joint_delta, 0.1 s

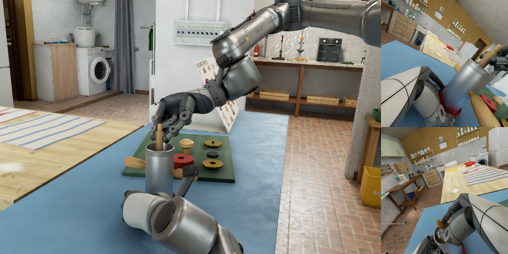R joints 79 75 -89 126 -156 37 -33, 591 -145 165, 23 75 -62, 94 -33 -5, 4, tips 16 34 134, 18 60 136, 7 49 67, -11 47 60. L joints 30 24 -61 97 1 -24 117, 591 -122 26, -2 -92 -39, -100 1 4, 45, tips 12 -9 134, 16 -91 136, 7 -48 67, -11 -47 60. Torso joints 778. Base. Camera 395 511 381, 19 -94 -27, -98 -21 4

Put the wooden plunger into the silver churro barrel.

R499499500500499500500502t500498500i500501500m500500500r500500500 L501500499500501500500485t502477498i501523497m500500500r500501500 B500500500
